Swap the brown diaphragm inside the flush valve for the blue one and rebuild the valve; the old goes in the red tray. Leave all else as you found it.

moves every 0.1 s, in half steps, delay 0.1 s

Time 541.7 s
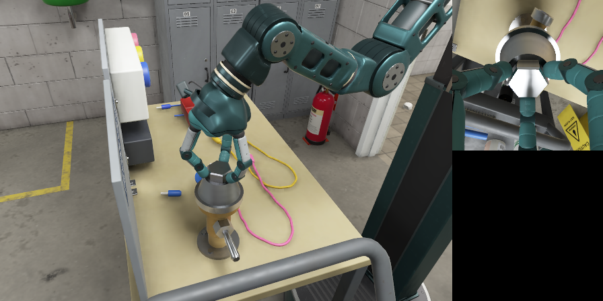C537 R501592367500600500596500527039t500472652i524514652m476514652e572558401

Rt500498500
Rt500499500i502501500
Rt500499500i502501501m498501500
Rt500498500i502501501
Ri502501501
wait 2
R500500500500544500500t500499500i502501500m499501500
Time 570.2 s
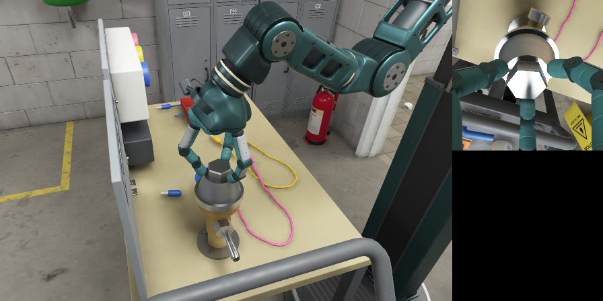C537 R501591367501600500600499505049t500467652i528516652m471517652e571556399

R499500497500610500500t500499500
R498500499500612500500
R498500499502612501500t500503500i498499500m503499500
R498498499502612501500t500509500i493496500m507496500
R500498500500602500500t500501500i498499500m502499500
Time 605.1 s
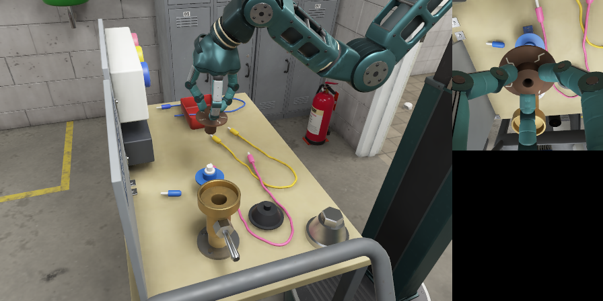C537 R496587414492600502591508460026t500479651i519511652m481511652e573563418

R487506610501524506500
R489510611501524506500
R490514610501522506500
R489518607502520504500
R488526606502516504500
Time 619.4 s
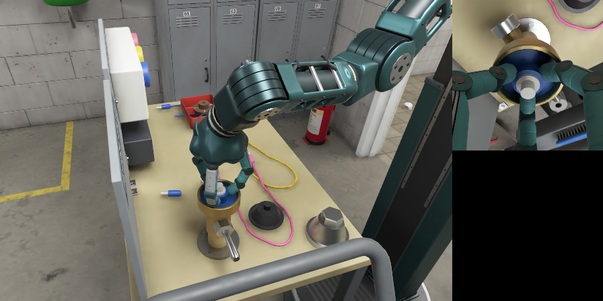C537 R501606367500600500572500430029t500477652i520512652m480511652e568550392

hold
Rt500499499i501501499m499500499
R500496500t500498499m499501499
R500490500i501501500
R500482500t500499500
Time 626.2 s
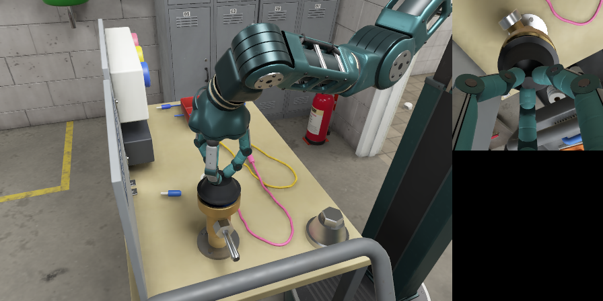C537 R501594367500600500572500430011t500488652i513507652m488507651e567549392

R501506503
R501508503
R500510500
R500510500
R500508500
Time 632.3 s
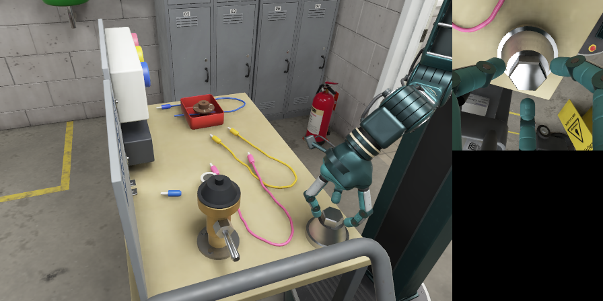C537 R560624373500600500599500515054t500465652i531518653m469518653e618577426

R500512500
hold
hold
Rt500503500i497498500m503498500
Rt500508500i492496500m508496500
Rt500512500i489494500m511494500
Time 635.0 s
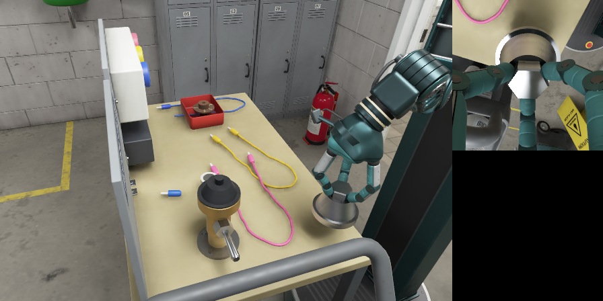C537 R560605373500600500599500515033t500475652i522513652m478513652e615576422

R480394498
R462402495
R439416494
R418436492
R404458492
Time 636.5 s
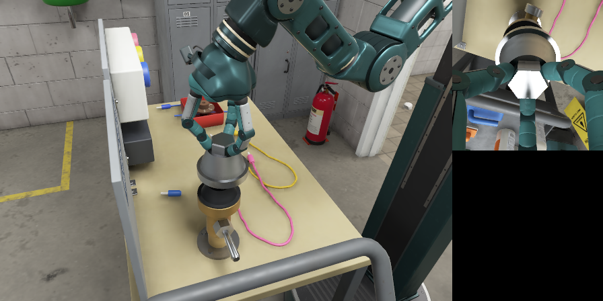C537 R501579367501600500598499520033t500475652i522513652m478513652e568554399

R503534499499490502500
R504514498
hold
R500500500
hold
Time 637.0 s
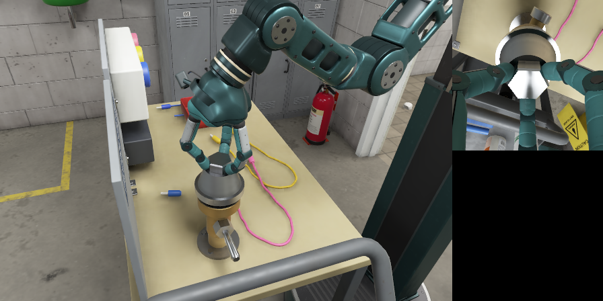C537 R501588367500600500596500527033t500475652i522513652m478513652e571557401

hold
R502500501
R502504501502500501500
R500508500
R500508500
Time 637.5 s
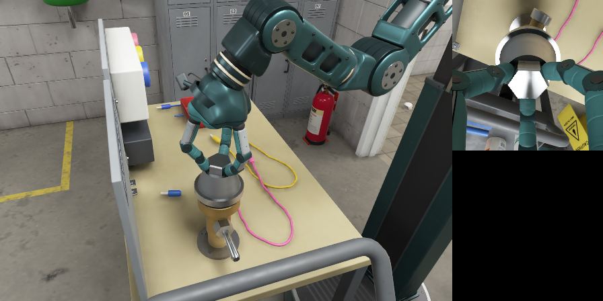C537 R501589367500600501596500527033t500475652i522513652m478513652e571557401

R500508500
R500506500
R502506501
R502506501
R500508500
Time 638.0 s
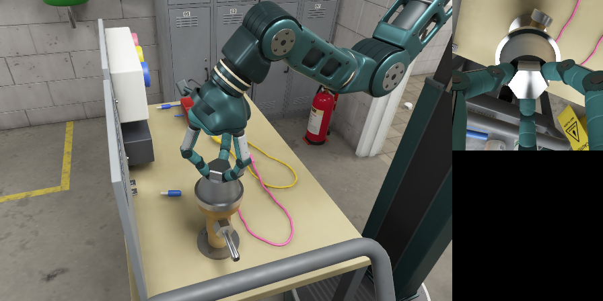C537 R501591367500600500596500527033t500475652i522513652m478513652e572558401

R500510500
R500498500
hold
Ri478486488m522487488
hold
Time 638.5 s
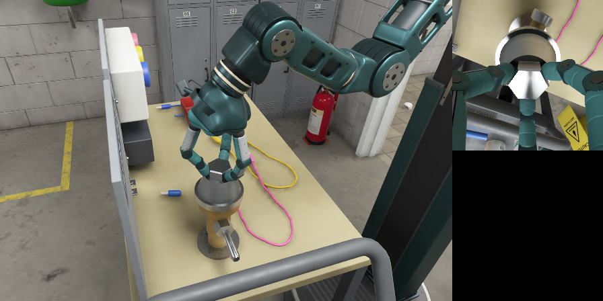C537 R501591367500600501596500527033t500476651i522513652m478512651e572558401

hold
hold
R499500502500522500500
R499500502500548500500t500516493i480487489m520488490
R500500500500566500500t500514494i481488490m518489491
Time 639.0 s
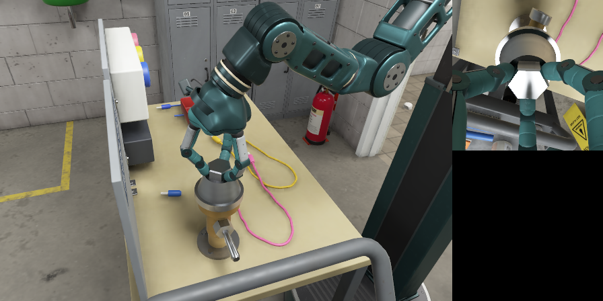C537 R501591367500600500599500511033t500475651i522513652m478513652e572557400

R500500500500574500500i482489491m517489491
R500500500500580500500t500513495i483489492m516490492
R500500500500584500500i484490492
R500500500500586500500t500512495i484490492m515490493
R500500500500586500500i484490492m515490493
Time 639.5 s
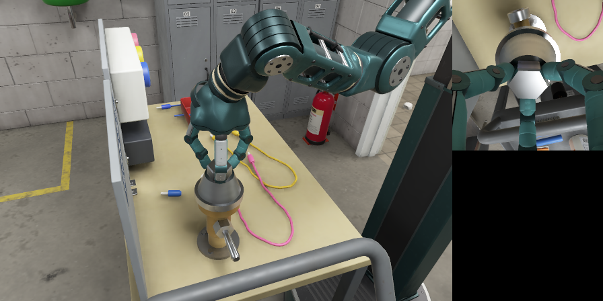C537 R501591367500600500585500448034t500475652i522513652m478513652e569552394

R500500500500584500500i485490493
R500500500500578500500i485490493m515491493
R500500500500570500500i485490493m515491493
R500502500500558500500t500509496i489493495m511493495
R500502500500534500500t500503499i496497499m504497499
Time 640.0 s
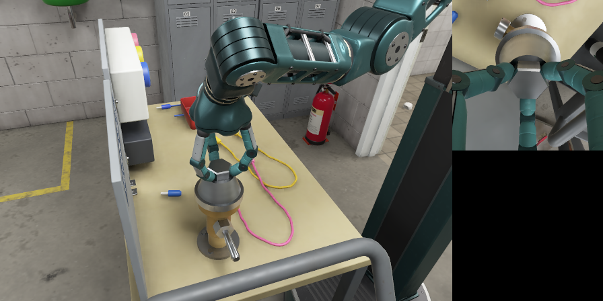C537 R501591367500600500531500405034t500475652i522513652m478513652e561541388

Rt500499500i501500500m499500500
R500500500t500499500m499501500
Rt500498500i501501500m499501500
Rt500498500i502501500m498501500
Rt500494500i505503500m495503500
Rt500493500i507504500m493504500
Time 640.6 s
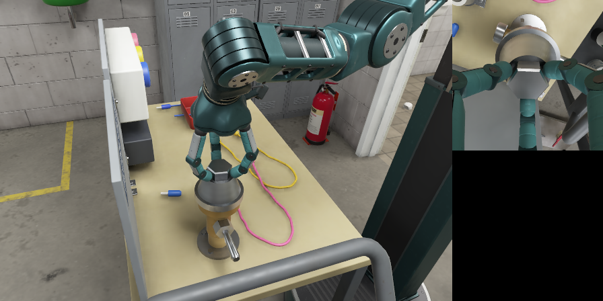C537 R501591367500600500522500402040t500472652i525514652m475514652e559538387

Rm495503500
Rt500497500i503502500
hold
R500502500
hold
hold
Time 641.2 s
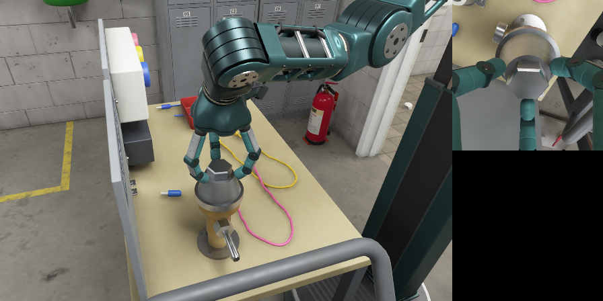C537 R501592367500600500522500402054t500465652i531518652m470518652e559538387

hold
R500498500500456500500t500501500i498499500m502499500
R500498500500412500500t500505499i492495498m508496498
R502500501502392501500t500501500i498499499m502499499
R502500501500388500500i501501501m499501501
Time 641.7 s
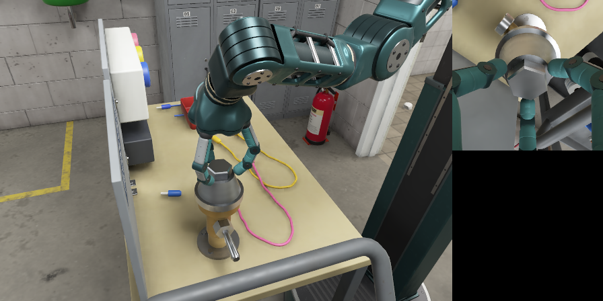C537 R501592367500600500559500419046t500468652i527515652m473515651e563544389

R502500501500388500500t500498501i503502501
R501500503500388500500t500501501i499500501m501500501
R499500502500388500500t500507500i493496500m507496500
R499500502500396500500t500504500i498499500m502499500
R499500502499436502500t500505499i493496498m507496498
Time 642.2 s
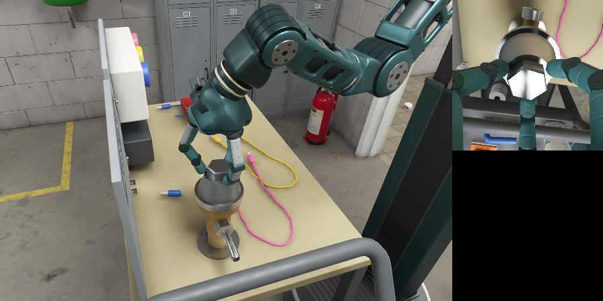C537 R501591367500600500600500508043t500470652i526515653m475515653e571556399

R500500500499476502500t500509496i487492494m513492494
Rt500515494i480488490m520488490
R500500500500508500500i481489491
R500500500500546500500
R502498501500584500500
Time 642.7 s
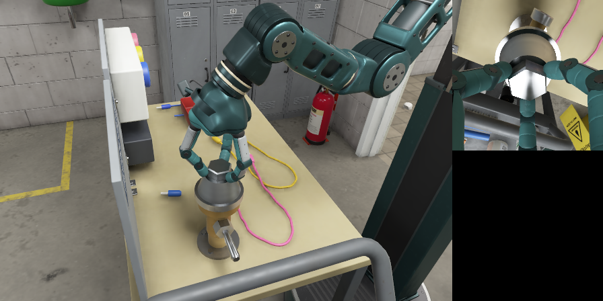C537 R501592367500600500598500522039t500472651i524514652m476514652e572558401

R500498500500606500500
R500500500500612500500
R500498500500614500500
R500498500500612500500
R500500500500612500500
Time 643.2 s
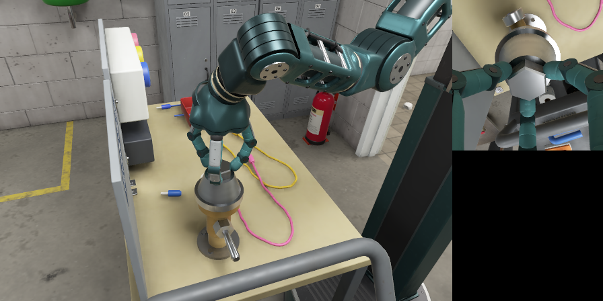C537 R501592367500600500573500431038t500472651i524514652m476514652e568551393

R500498500500604500500t500510496i487493494m514492494
R500498500500564500500t500503499i495497499m505497499
R500498500500524500500t500499500i501500500m499500500
Rt500499500
Rt500498500i501501500m498501500
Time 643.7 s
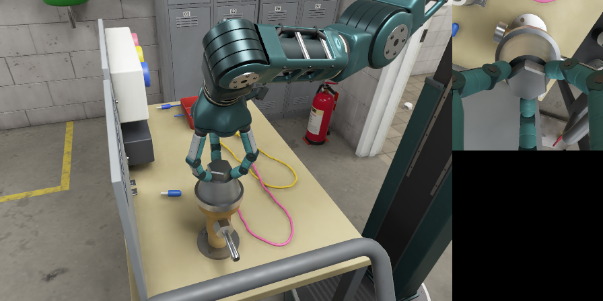C537 R501592367500600500522500402042t500471652i525515652m475514652e560538387

Rt500498500i502501500
R500500500500492500500t500498500m498501500
R500500500500454500500t500499500
R500502500500416500500t500499500i502501500m498501500
R502500501500394500500t500499500
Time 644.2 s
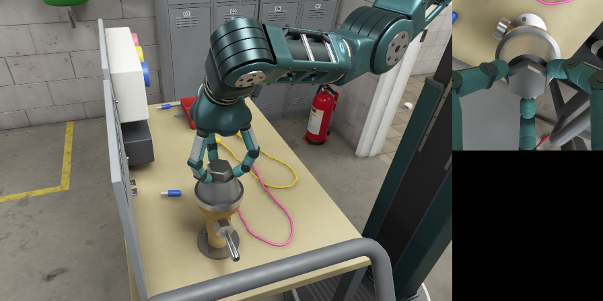C537 R501592367500600500543500410047t500468652i527516652m472516652e561541388

R502500501500388500500t500498500m499501500
R501500503502388501500i501501500
R501500503500388500500t500501500i498499500m502499500
R500500500500388500500t500508500i493496500m507496500
R499500502500398500500t500510500i491495500m509495500
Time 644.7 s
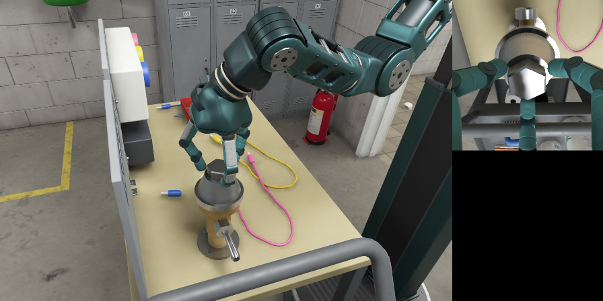C537 R501591367500600500599500488048t500468652i528516652m472516652e571555397

R499500502500436500500t500501500i497498499m503498499
R500500500500476500500t500504498i493496496m508496496
Rt500509496i486492493m515492493
R500500500500508500500t500512495i483490492m517490492
R500498500500546500500
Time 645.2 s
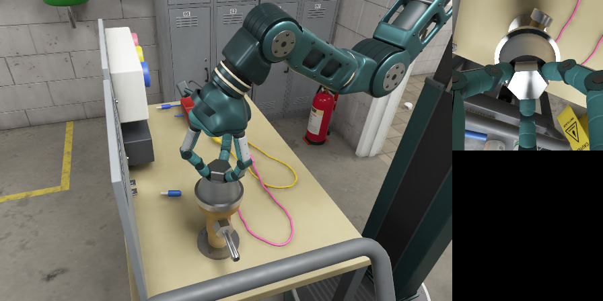C537 R501592367500600501596500527035t500474651i522513651m478513651e572558401

R500498500500586500500i485491493
R500498500500606500500
R500498500500612500500
R500498500502614501500
R500498500502612501500
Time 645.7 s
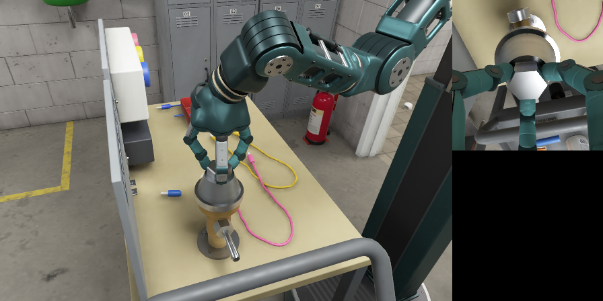C537 R501592367501600500585499448034t500474651i522513651m478513651e569553395

R500498500499612502500
R500498500499602502500t500508497i488493495m512493495
R500498500502564501500t500503499i496498498m504498498
R500498500501524498500t500499500i501500500m499500500
R500498500500504500500t500499500
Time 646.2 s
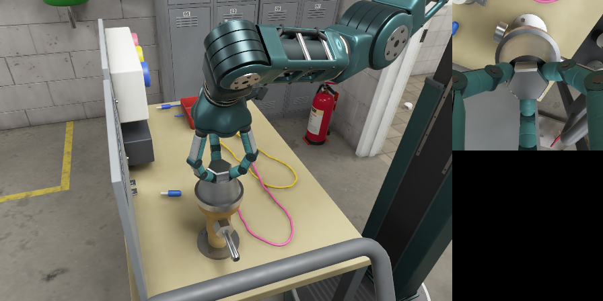C537 R501592367500600501522501403035t500474651i522513651m478513651e560538387

Rt500498500i501501500m499501500
Rt500498500i502501500m498501500
Rt500497500i503502500m497502500
Rt500498500
R500500500500494500500t500497500i503502500m497502500
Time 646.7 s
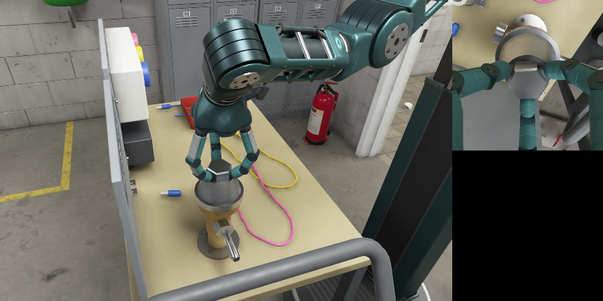C537 R501592367500600500522501402043t500470651i526515651m474515652e559538387

R500500500500462500500t500497501i503502501m497502501
R500500500500426500500
R502500501500404500500t500498501
R502500501500394500500
R502500501500392500500
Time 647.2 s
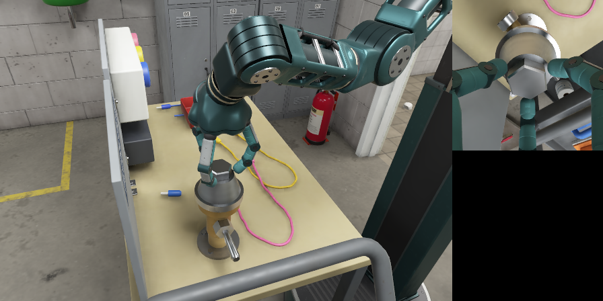C537 R501592367500600500570500429050t500467652i529517652m471517653e565547390

R501500503500392500500t500503500i498499500m503499500
R499500502500396500500t500508500i493496500m507496500
R499500502502408501500t500501500i498499500m502499500
R499500502502446501500t500506498i492495497m509495497
R501500503500480500500t500504500i499500500m503498500
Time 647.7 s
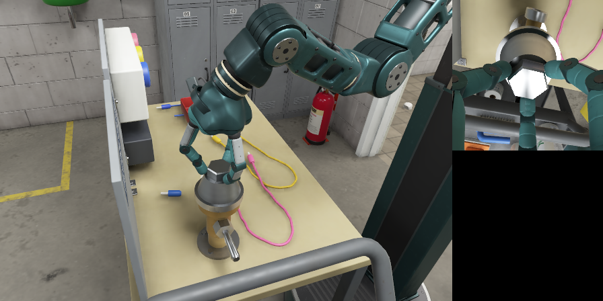C537 R501591367499600501599500513041t500471652i525514652m475514652e572557400

R500500500t500504500i501500500m500500501
R500500500500508500500t500502499i495497499m505497498
R502502501500540500500t500508497i487492495m513492494
R502502501500572500500t500511495i482490492m518490491
R500500500500596500500t500509496i488494495m513493494
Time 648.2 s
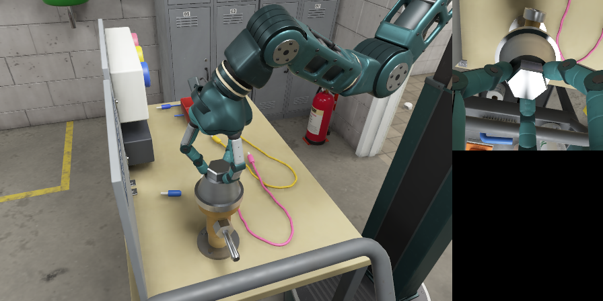C537 R501592367500600500600500495036t500473652i522513652m477513652e572557399

R498500499500606500500t500508497
R498500499500610500500m512493495
R500498500500610500500t500509497i488493495m514492494
R500498500500604500500t500511496i486492494m516491493
R499498502500590500500t500509496i489494495m513493494
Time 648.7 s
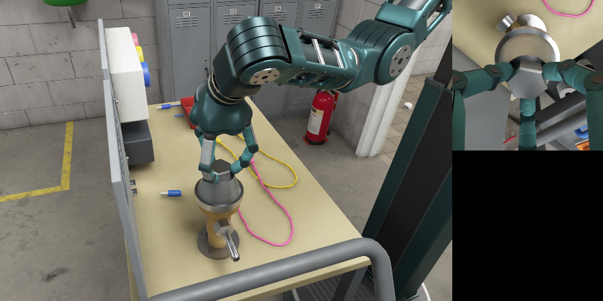C537 R501592367500600500545500411035t500474651i522513651m477513652e563543388

R499498502500556500500t500503499i496498499m504498499
Rt500499500i501500500m499500500
Rt500498500i501501500m499501500
Rt500498500i501501500m499501500
Rt500497500i502501500m498501500
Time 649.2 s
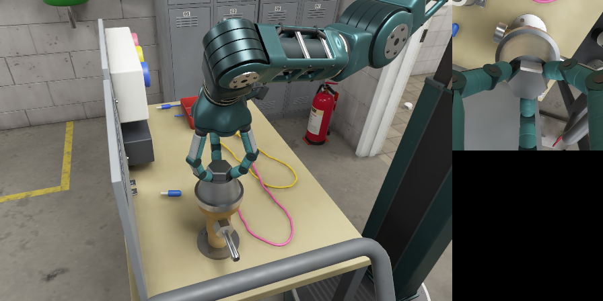C537 R501592367500600500522500402039t500472652i524514652m475514652e559538387

R498500499500494500500t500497500i503502500m497502500
R500500500500462500500
R501500498500426500500
R503502499500404500500t500499500i501501500
R502500501500394500500
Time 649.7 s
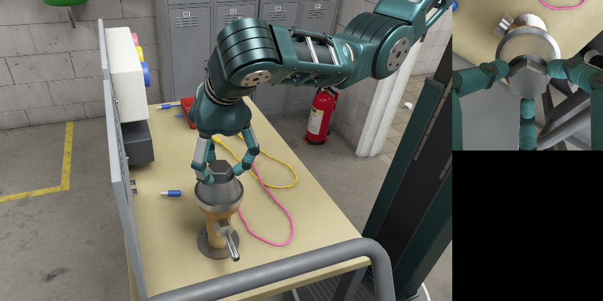C537 R501592367500600500555500416046t500469652i527516652m472516652e563543389

R501500503500390500500t500499500m499501500
R499500502500392500500t500501501i499499501m502499500
R499500502500396500500t500507501i494496501m506497500
R499500502500410500500t500500501i499499500m502499500
R502500501499444502500t500505498i492495497m508495497
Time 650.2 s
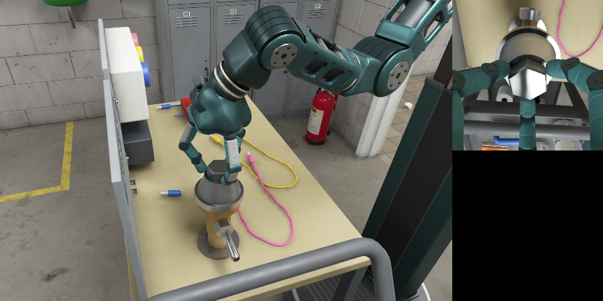C537 R501592367500600500600500498042t500471653i526515653m474515652e571556398

Rt500510496i485491493m515491494
Rt500515494i480489491m520489491
R500500500500508500500
R499500502500538500500
R500500500501572498500
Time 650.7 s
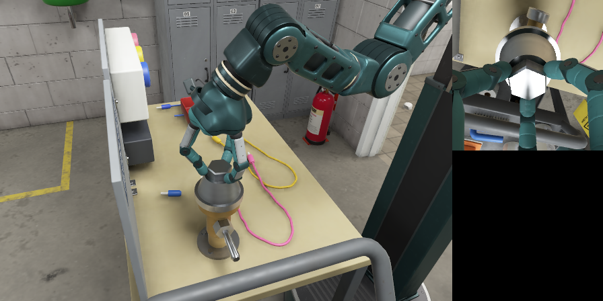C537 R501592367500600500600500509039t500472652i524514652m476514652e572558400

R500500500501596498500
R500500500500608500500
R500500500502610501500
R500500500502610501500
R500500500500604500500
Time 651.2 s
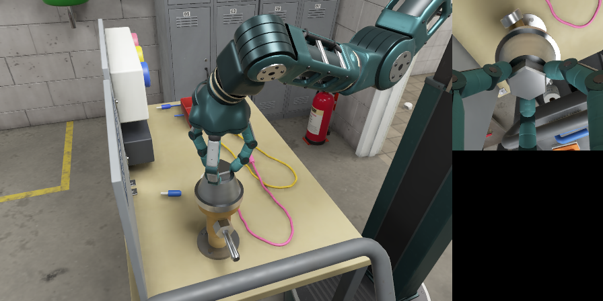C537 R501592367500600500569500427039t500472652i524514652m476514652e567549392

R500500500500592500500t500510496i486492494m514492494
R500498500500556500500t500503499i495497498m505497498
Rt500499500i501500500m499500500
Rt500499500
Rt500498500i501501500m499501500
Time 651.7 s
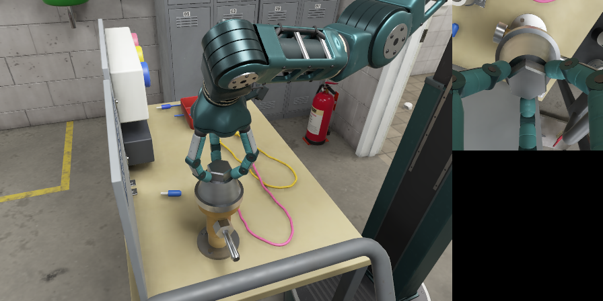C537 R501592367500600500522500402042t500470652i526515652m475515652e559538387

R500500500t500498500i502501500m498501500
Rt500498500i502501500
R500500500500494500500t500499500
R500500500500460500500t500499500i502501500m498501500
R500500500500424500500t500499500
R502500501500402500500t500498500m498501500
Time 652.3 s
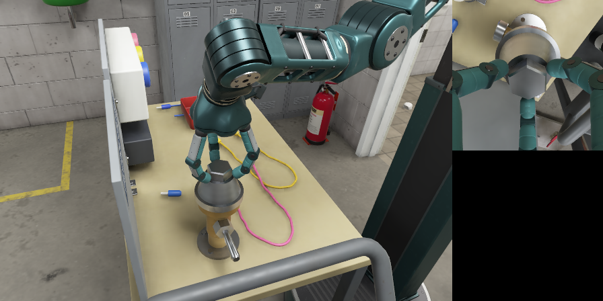C537 R501592367500600500533500406047t500468652i528516652m473516652e561540387

R502500501500394500500
R501500503500390500500
R499500502500390500500t500502500i498499500m502499500
R499500502502394501500t500508500i493496500m507496500
R499500502501406503500t500511500i491495500m510495500
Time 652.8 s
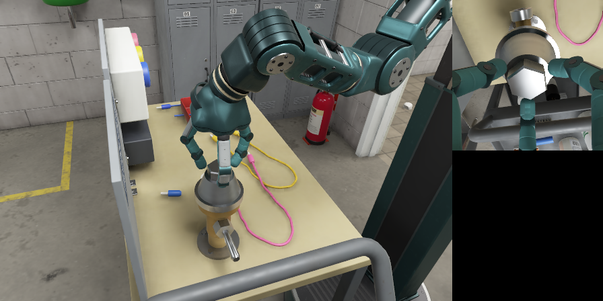C537 R501592367501600500596499473050t500466652i529517652m471517652e570554396

R500500500499444502500t500501500i497498499m503498499
R502500501500480500500t500504498i491495496m508496496
Rt500509496i485491493m514492493
R500500500500508500500t500511495i484491492m515491493
R500500500498540499500t500512496i483490492m516491493
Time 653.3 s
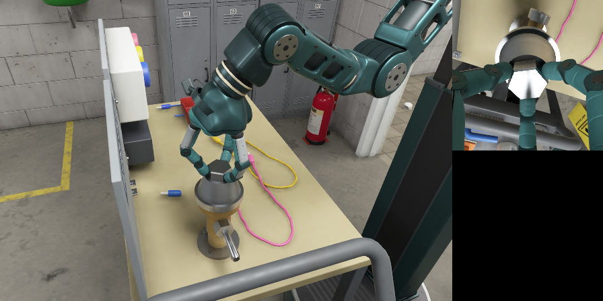C537 R501592367499600501599500517036t500474651i522513652m477513651e572558400

R500500500498576499500
R500500500500600500500t500511496
R500500500502608501500
R500500500500610500500i484491492
R498500499500610500500
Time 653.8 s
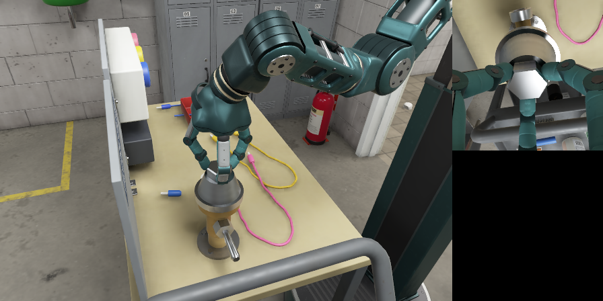C537 R501592367500600500588500452034t500474651i522513651m478513651e569552394

R498500499500606500500
R500498500500594500500t500508497i488493495m512493495
R500498500500556500500t500503499i496498499m504498499
R500500500500520500500t500499500i501500500m499500500
Rt500499500
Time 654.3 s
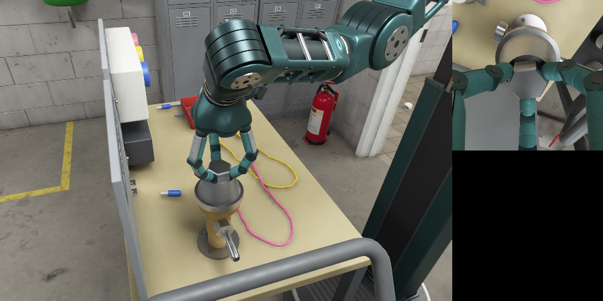C537 R501592367500600501523501403035t500474651i522513652m478513651e560538387

Rt500498500i501501500m498501500
Rt500498500i502501500m498501500
R498500499500492500500t500496500i503502500m497502500
R498500499500460500500t500497500
R500500500500424500500t500497500i503502500m497502500
